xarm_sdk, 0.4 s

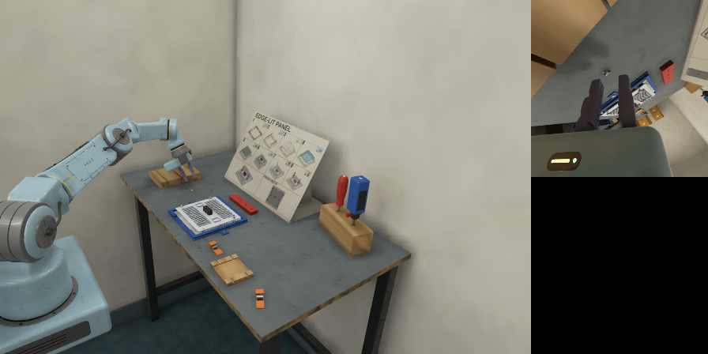R 639 412 854, 25 -43 -87, 87 -28 40, 22. Base. Camera 71 -796 1481, 55 72 -43, 81 -59 4
arm.set_servo_cartesian([639.0, 412.1, 853.6, 155.4, 17.9, 64.2])
arm.set_gripper_position(256)
base.move(0.0, 0.0, 0.0)

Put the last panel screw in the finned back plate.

arm.set_servo_cartesian([635.3, 415.8, 851.6, 164.5, 20.1, 82.2])
base.move(0.0, 0.1, 0.0)
